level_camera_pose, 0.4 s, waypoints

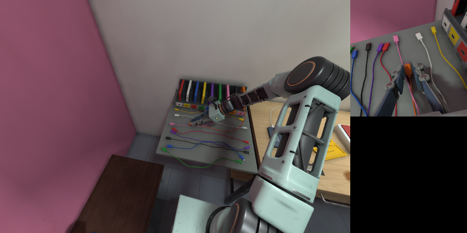R 118 663 532, -70 71 13, 18 0 98, 22. Base. Camera 696, 0 76 65, 100 0 0
R529666383430571513518500598022 B500500500

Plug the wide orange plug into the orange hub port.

R530669385430571513519500598022
